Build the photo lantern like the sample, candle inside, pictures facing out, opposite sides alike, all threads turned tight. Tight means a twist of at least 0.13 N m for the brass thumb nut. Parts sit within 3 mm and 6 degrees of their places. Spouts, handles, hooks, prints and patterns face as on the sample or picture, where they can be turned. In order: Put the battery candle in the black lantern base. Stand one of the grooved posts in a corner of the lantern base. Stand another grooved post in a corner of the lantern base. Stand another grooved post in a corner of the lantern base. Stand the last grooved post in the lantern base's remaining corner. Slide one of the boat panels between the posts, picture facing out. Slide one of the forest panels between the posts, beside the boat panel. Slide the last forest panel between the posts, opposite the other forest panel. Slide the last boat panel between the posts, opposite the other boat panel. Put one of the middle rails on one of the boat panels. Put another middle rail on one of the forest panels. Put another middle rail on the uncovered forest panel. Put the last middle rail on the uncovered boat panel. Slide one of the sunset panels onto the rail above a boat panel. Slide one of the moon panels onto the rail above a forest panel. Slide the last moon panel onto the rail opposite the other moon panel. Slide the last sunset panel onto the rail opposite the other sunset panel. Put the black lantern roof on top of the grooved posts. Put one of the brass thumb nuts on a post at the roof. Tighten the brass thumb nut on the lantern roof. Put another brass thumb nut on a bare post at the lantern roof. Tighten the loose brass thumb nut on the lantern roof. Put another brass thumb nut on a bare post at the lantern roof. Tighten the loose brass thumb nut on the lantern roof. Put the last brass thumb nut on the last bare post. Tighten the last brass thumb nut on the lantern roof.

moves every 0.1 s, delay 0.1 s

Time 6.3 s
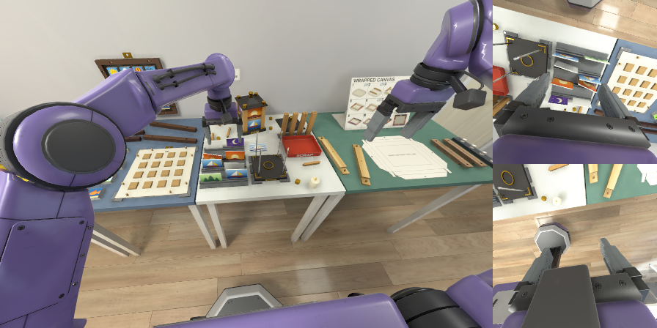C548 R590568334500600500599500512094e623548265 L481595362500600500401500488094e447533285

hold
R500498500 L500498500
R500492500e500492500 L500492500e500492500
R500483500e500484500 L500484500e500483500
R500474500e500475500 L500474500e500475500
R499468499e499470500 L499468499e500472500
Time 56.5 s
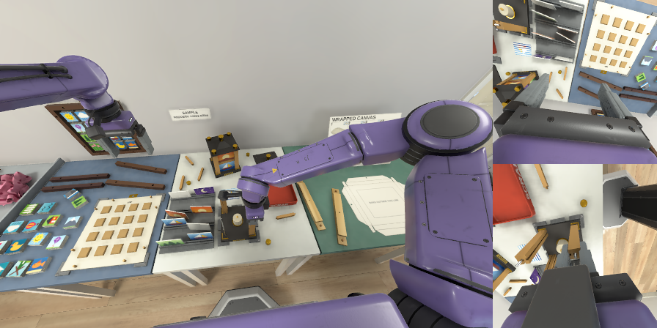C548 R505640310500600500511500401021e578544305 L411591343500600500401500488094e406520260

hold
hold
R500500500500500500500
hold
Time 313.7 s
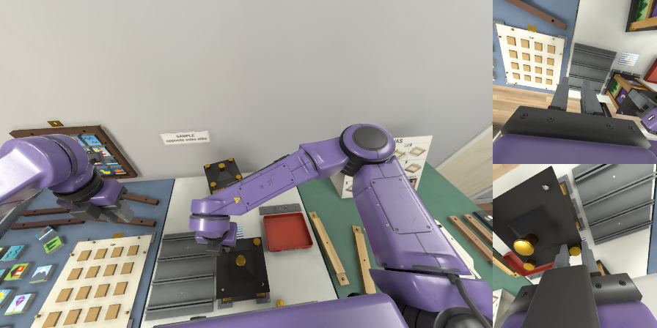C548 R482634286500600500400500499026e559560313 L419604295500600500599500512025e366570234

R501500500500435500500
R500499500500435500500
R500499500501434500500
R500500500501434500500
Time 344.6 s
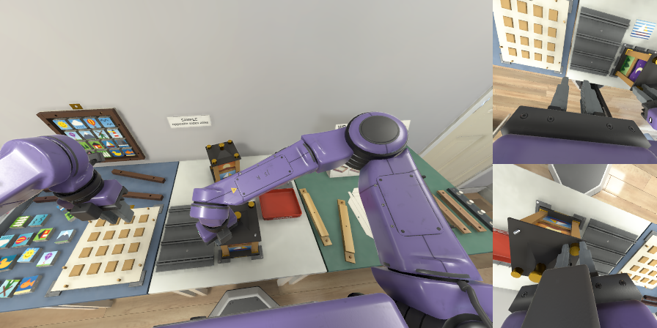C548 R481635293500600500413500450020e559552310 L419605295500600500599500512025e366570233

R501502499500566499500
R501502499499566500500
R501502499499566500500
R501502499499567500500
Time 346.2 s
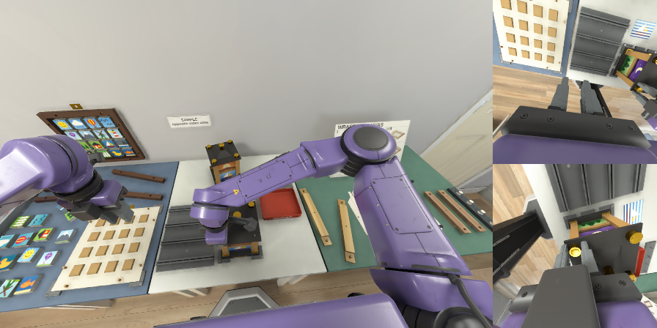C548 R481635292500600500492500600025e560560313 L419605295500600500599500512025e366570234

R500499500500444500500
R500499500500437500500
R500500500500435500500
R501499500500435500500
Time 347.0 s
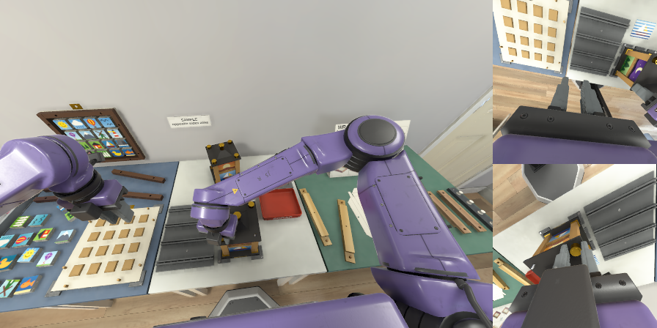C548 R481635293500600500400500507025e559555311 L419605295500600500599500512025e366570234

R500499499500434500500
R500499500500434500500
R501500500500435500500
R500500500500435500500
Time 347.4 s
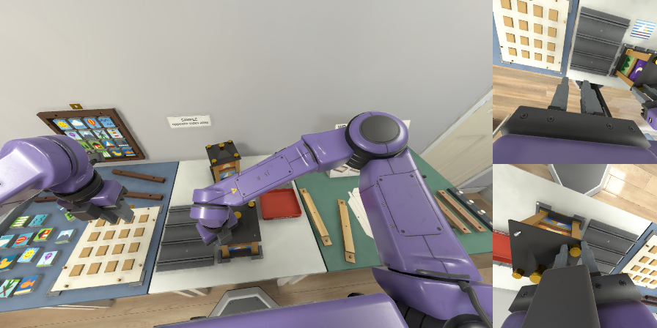C548 R481635292500600500424500435025e558552310 L419605295500600500599500512025e366570234

R500500500500435500500
R500499500500434500500
R500499500500434500500
R500499500500434500500
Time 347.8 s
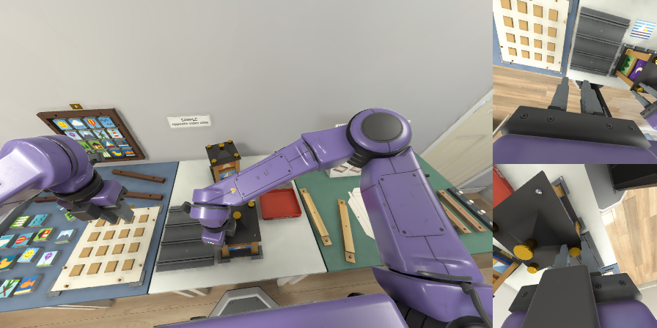C548 R481635292500600500491500400025e558550310 L419605295500600500599500512025e366570234

R500500500500434500500
R500500500500434500500
R500500500500434500500
R500500500500434499500
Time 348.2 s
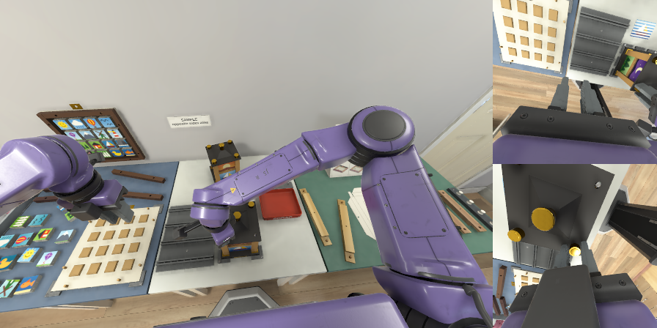C548 R481635292500600500563500423025e557549309 L419605295500600500599500512025e366570234

R500500500500434499500
R500500500500434500500
R500499500500435500500
R501500500500435500500
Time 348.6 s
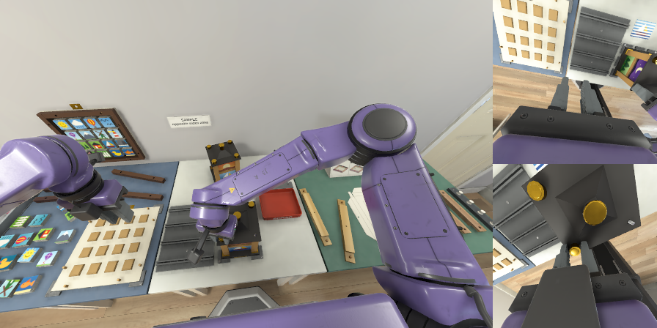C548 R481635292500600500599500489025e557547308 L419605295500600500599500512025e366570234

R501500500500435500500
R501500500500434500500
R500500500500435500500
R500500500500443499500
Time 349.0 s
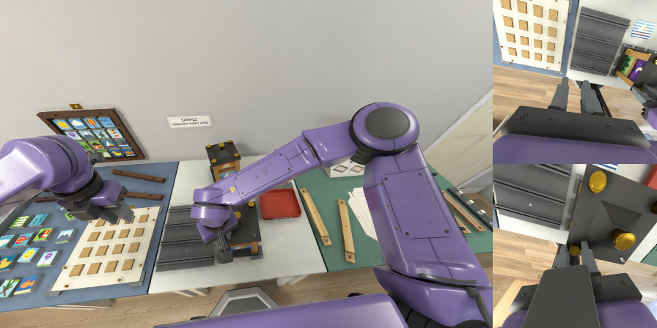C548 R481635292500600500579500562025e557547308 L419605295500600500599500512025e366570234

R500500500500453499500
R500500500500471500500
R500500500500485500500
hold
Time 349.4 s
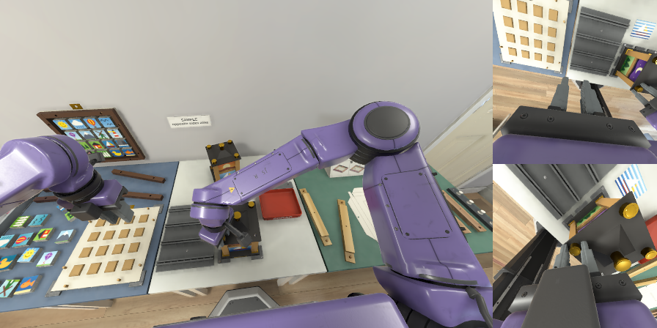C548 R481635292500600500538500592025e557546308 L419605295500600500599500512025e366570234

R500500500500499500490
hold
hold
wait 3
R500499500500513500500
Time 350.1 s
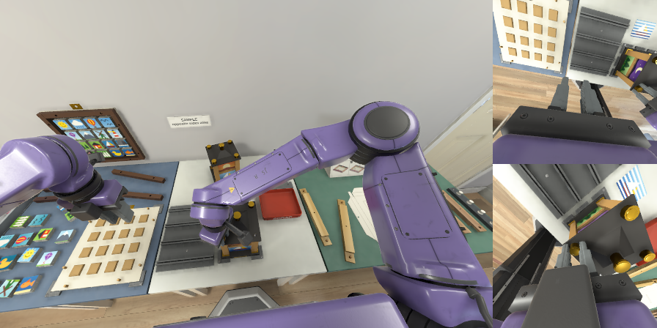C548 R481635292500600500536500593020e556546308 L419605295500600500599500512025e366570234

R500499500500528500500e500498499
R500499500500545500500
R500500500500556500500
R500499500500562500500
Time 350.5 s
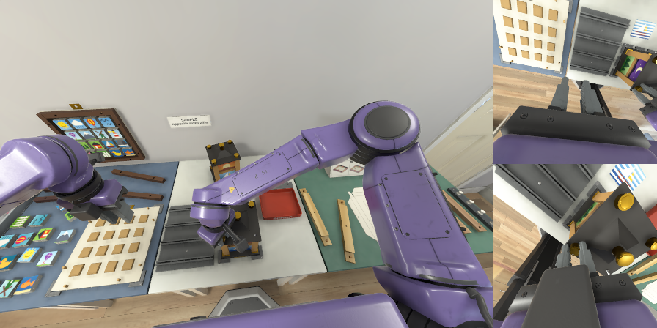C548 R481635292500600500559500581020e556546308 L419605295500600500599500512025e366570234

R500499500500565500500
R501499500500566500500
R501500500500566500500
R501500500500566500500
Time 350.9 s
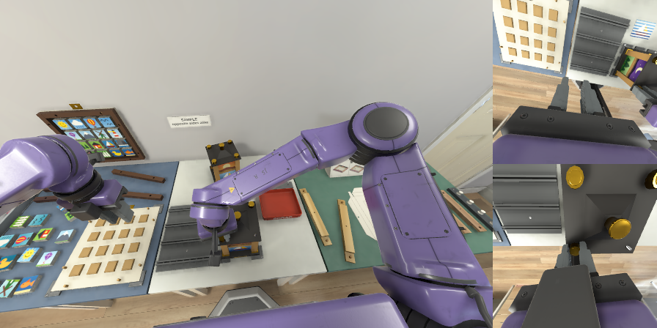C548 R481635292500600500598500519020e557547308 L419604295500600500599500512025e366570234

R501499500500566500500e500500500
R501499500500566500500
R501500500500566500500
R501500500500566500500
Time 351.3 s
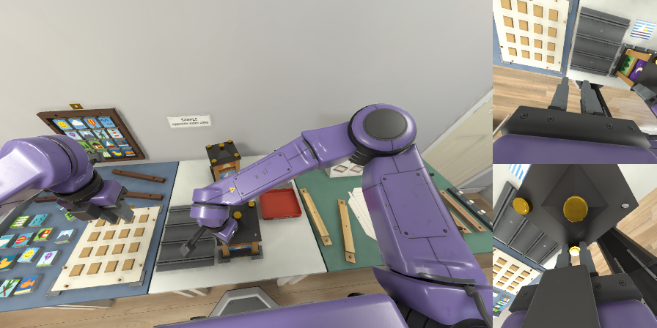C548 R481635292500600500583500445020e557548309 L419605295500600500599500512025e366570234

R501499500500566500500
R501499500500566500500
R501500500500565500500
R501500500500565500500
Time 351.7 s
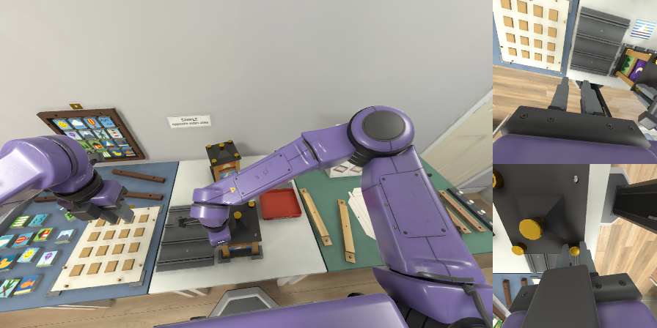C548 R481635292500600500520500402020e558549309 L419605295500600500599500512025e366570233

R501499500500566500500
R501499500500566500500
R501500499500566500500
R501499499500566500500
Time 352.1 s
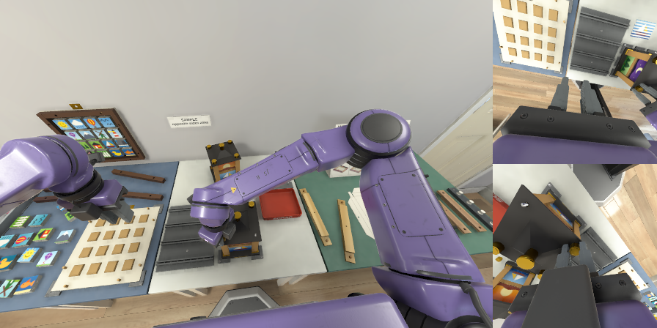C548 R481635293500600500446500416020e558551310 L419605295500600500599500512025e366570233

R501499499500566500500
R501499499500566500500
R501500499500565500500e501504501
R501499499500565500500
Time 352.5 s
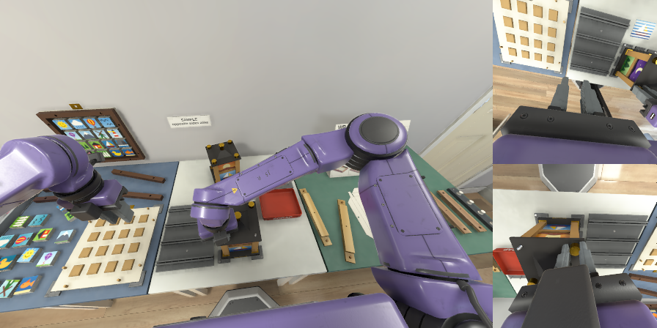C548 R481635292500600500403500478020e559553311 L419605295500600500599500512025e366570233

R500499499500566500500
R500499499500566500500
R500500499500566500500
R500499499500566500500
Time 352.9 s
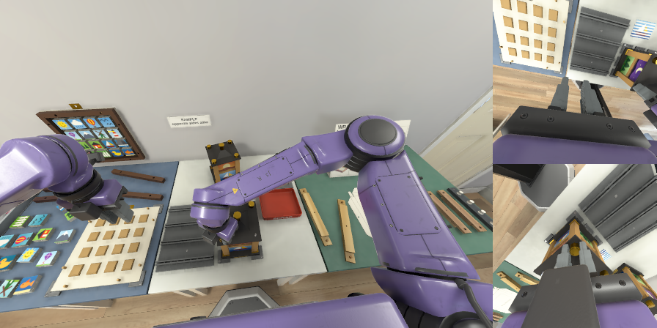C548 R481635292500600500415500552020e559555311 L419604295500600500599500512025e366570233

R500499499500564500500
R500499499500557500500
R500500499500547501510
R500499500500530501505
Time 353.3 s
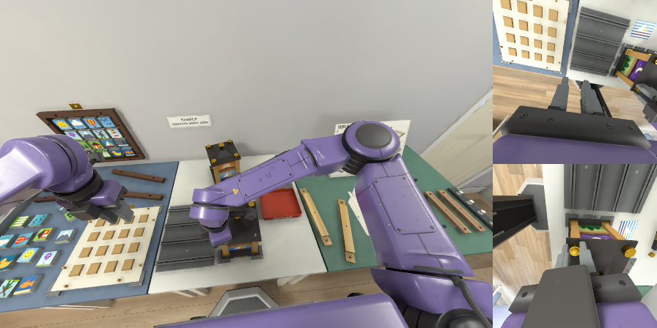C548 R481635292501600500473500596020e560558312 L419604295500600500599500512025e366570233

hold
hold
hold
hold
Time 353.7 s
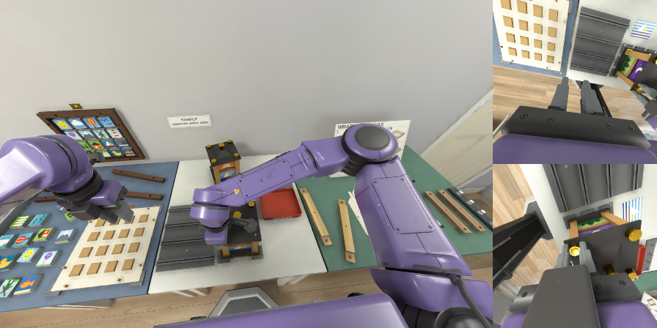C548 R481635292500600500499500600020e560560313 L419604295500600500599500512025e366570234

R500500500500498500500
R500500499500487500500
R500500499500473500500
R500500500500456500500
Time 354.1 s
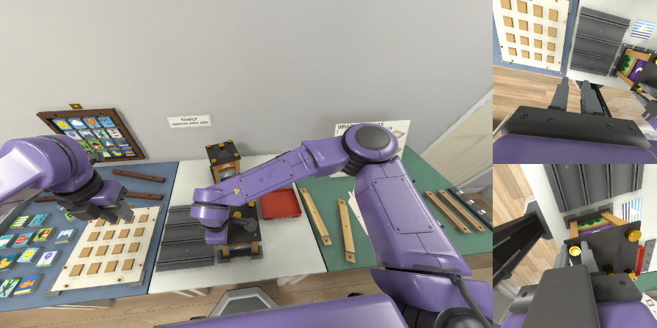C548 R481635292500600500496500600025e560560313 L419604295500600500599500512025e366570234

R500500500500445499500
R500500500500438499500
R500499500500435500500
R500499500499434500500
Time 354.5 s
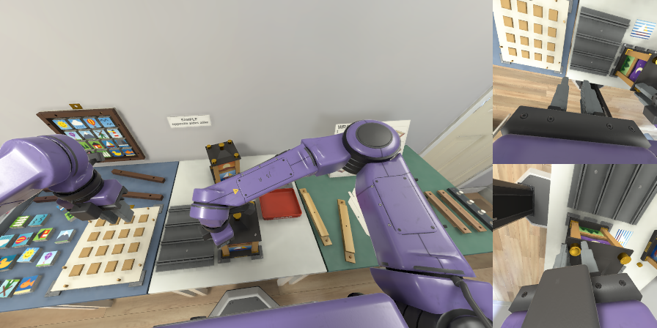C548 R481635292500600500442500581025e559557312 L419604295500600500599500512025e366570234

R500499500500434500500
R501500500500434500500
R500500500500434500500
R500500500500434500500
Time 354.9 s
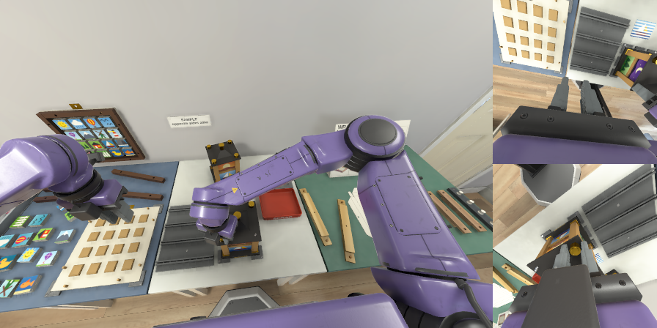C548 R481634292500600500401500517025e559554311 L419604295500600500599500512025e366570234

R500500500500434500500
R500500500500434500500
R500500499500434500500
R500500500500435500500e497491497
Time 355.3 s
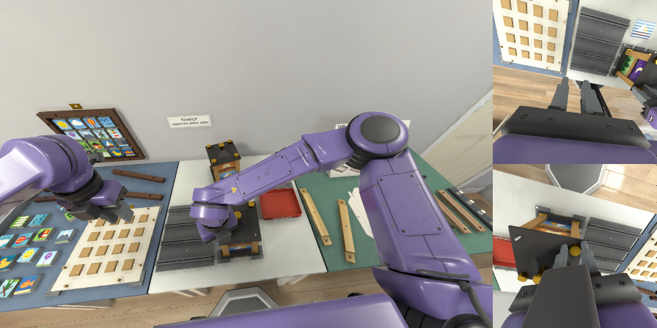C548 R481634292500600500418500443025e558552310 L419604295500600500599500512025e366570234

R500500500500435500500
R500500500500434500500
R501500500500434500500
R501500500500434500500
